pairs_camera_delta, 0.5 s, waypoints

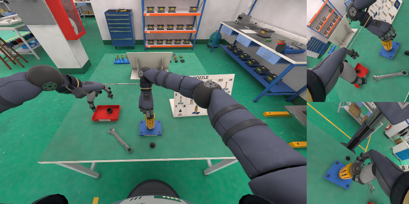R -19 64 621, 0 67 74, 4 74 -67, 39, tips 15 19 124, 25 73 125, 6 74 125, -10 40 60, -21 39 54. L -239 1 505, 0 67 74, -49 64 -58, 80, tips 15 1 125, 24 -94 126, 6 -94 125, -10 -41 67, -21 -39 60. Base. Head 0 48. Camera 685, 0 -67 -74

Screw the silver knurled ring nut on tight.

R: position x=+0 y=+0 z=+0 rotation rx=+0.0 ry=+37.1 rz=+41.0 grip=-14 thumb thumb_x=+2 thumb_y=+31 thumb_z=-9 index index_x=-2 index_y=-15 index_z=-3 middle middle_x=+0 middle_y=-14 middle_z=-4 ring ring_x=+0 ring_y=+2 ring_z=-4 little little_x=+0 little_y=+1 little_z=-2 | L: position x=+0 y=+0 z=+0 thumb thumb_x=+0 thumb_y=+0 thumb_z=+0 index index_x=+0 index_y=+0 index_z=+0 middle middle_x=+0 middle_y=+0 middle_z=+0 ring ring_x=+0 ring_y=+0 ring_z=+0 little little_x=+0 little_y=+0 little_z=+0 | base forward=+0 left=+0 turn_left=+0.0
